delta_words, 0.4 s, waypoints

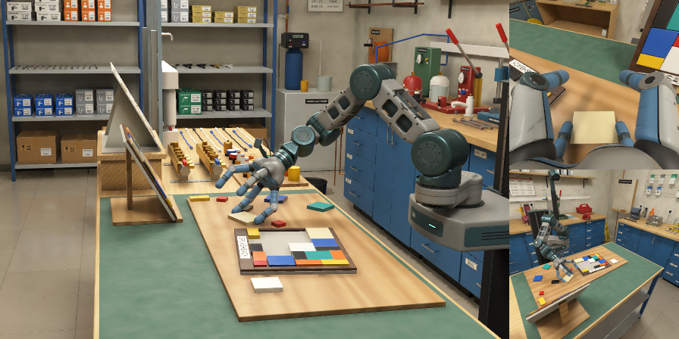R -35 491 1832, -68 55 -50, -11 59 80, 123, tips 0 -69 158, 68 0 158, 0 73 157, -73 0 157. Base. Camera 563, 0 22 98, 100 -1 0

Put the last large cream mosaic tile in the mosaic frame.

R right 3 up 26 near 13 cw 1 close 15t500500500i501500500m500490501r510500501 B500500500
